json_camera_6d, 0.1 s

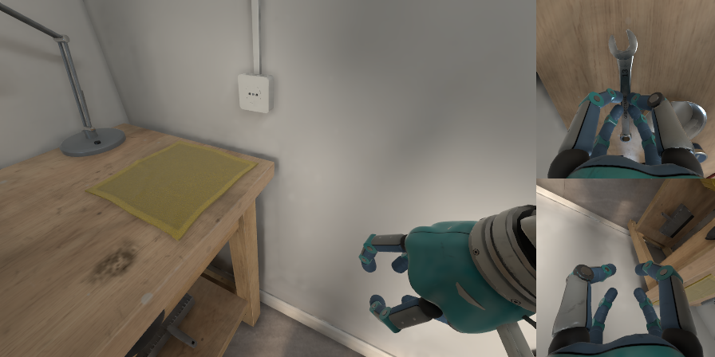R 142 121 257, -16 51 85, -70 -66 27, 39, tips 0 -26 123, 26 0 123, 0 26 123, -26 0 123. L -613 60 302, -1 81 59, 96 -15 22, 12, tips 0 12 123, 14 0 123, 0 -14 123, -13 0 123. Base. Camera 318, 0 -81 -59
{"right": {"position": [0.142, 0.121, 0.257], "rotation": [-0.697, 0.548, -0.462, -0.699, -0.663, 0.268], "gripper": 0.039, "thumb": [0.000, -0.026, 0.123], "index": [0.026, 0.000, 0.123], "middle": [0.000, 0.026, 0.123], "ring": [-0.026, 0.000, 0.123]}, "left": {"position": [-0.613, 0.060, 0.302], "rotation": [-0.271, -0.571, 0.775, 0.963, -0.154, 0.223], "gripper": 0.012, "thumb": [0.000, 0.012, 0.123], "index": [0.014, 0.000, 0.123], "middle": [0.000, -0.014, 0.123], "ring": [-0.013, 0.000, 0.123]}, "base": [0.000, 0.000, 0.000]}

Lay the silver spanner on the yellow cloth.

{"right": {"position": [0.142, 0.121, 0.257], "rotation": [-0.697, 0.548, -0.463, -0.699, -0.663, 0.268], "gripper": 0.040, "thumb": [0.000, -0.027, 0.123], "index": [0.027, 0.000, 0.123], "middle": [0.000, 0.027, 0.123], "ring": [-0.027, 0.000, 0.123]}, "left": {"position": [-0.563, 0.045, 0.324], "rotation": [-0.283, -0.567, 0.774, 0.959, -0.162, 0.232], "gripper": 0.000, "thumb": [0.000, -0.002, 0.115], "index": [-0.007, 0.000, 0.110], "middle": [0.000, 0.007, 0.110], "ring": [0.007, 0.000, 0.110]}, "base": [0.000, 0.000, 0.000]}
